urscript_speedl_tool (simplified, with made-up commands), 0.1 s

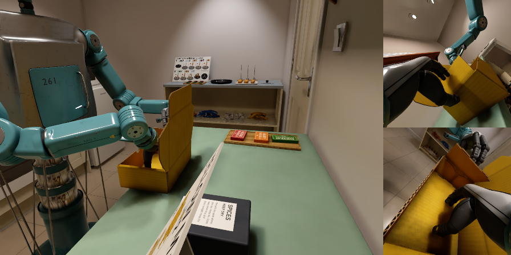R -117 355 627, 1 100 1, 45 -1 89, 70, tips 16 3 124, 21 87 125, 4 88 125. L -87 276 769, 13 61 -78, 14 77 63, 56, tips 15 -11 124, 21 -82 125, 4 -83 125. Base. Camera 1162, -1 32 95, 100 3 0

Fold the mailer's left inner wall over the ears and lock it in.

right: speedl(in_tool([0.000, 0.000, 0.000, 0.00, 0.00, 0.00]), a=5)
right: rq_move(75)
right: set_thumb([0.000, 0.000, 0.000])
right: set_index([0.000, 0.000, 0.000])
right: set_middle([0.000, 0.000, 0.000])
left: speedl(in_tool([-0.004, 0.001, 0.021, 0.05, -0.06, 0.08]), a=5)
left: rq_move(104)
left: set_thumb([0.000, 0.000, 0.000])
left: set_index([0.000, 0.000, 0.000])
left: set_middle([0.000, 0.000, 0.000])
set_base([0.000, 0.000, 0.00])
